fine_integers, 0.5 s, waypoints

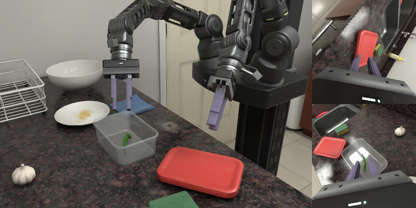R 695 133 117, 32 53 -79, 86 -50 1, 30. L 522 348 101, 63 35 -70, 58 38 72, 27. Camera 1027 867 492, -48 -77 -42, -84 54 -2
69470,13264,11725,-23395,-13457,-8169,3034,52208,34829,10094,12455,22454,9201,2703

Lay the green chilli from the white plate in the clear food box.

67309,9708,14971,-23365,-13474,-8074,3034,52196,34801,10117,12453,22449,9201,2703
